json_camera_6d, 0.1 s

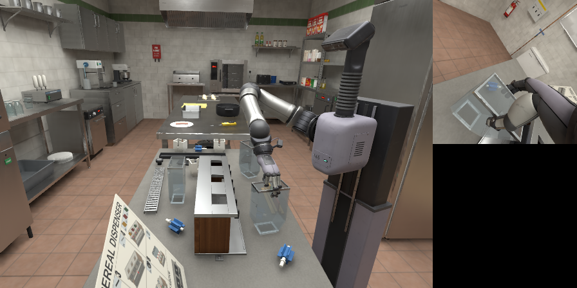R 178 149 797, -2 94 33, 24 32 -92, 52, tips 13 7 105, 19 71 105, 5 71 105, -9 34 50. Base. Camera 563, 2 -94 -33
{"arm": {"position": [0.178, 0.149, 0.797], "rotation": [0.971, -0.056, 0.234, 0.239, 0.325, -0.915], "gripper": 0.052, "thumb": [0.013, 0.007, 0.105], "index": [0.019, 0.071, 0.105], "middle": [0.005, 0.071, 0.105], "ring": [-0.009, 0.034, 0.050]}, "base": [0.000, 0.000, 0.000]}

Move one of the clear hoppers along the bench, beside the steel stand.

{"arm": {"position": [0.178, 0.133, 0.790], "rotation": [0.971, -0.056, 0.234, 0.239, 0.325, -0.915], "gripper": 0.037, "thumb": [0.016, 0.043, 0.096], "index": [0.019, 0.051, 0.102], "middle": [0.005, 0.052, 0.100], "ring": [-0.009, 0.035, 0.049]}, "base": [0.000, 0.000, 0.000]}
